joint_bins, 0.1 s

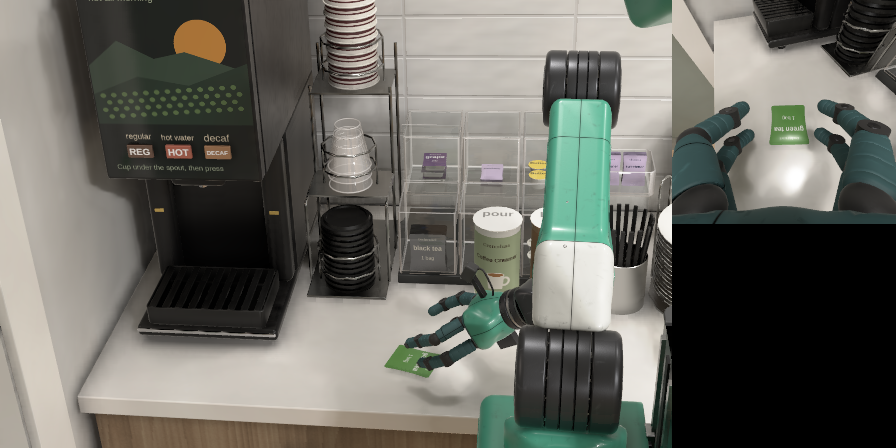R joints 93 52 138 111 61 -101, 247 -378 66, 81 -26 -53, -31 -95 0, 74, tips 18 -45 147, 18 45 147, -18 45 146, -18 -45 147. Torso joints 912. Camera 125 1022 1091, 16 -85 -50, -99 -15 -6

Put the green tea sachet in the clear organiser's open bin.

127 130 127 129 128 127 151 128 128 128 128 128 128 128 128 128 128 128 128 128
